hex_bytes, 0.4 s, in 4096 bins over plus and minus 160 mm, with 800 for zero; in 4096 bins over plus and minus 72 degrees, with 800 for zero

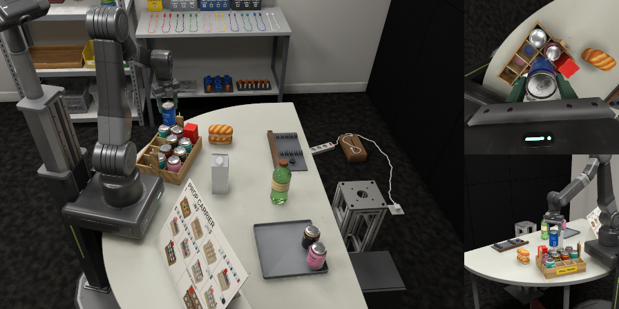R -260 925 1378, 0 100 0, 87 -1 50, 58. Base. Camera 1184, 1 65 76, 100 -2 0

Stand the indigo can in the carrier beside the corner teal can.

9085AF9FF8017F382B912800800800
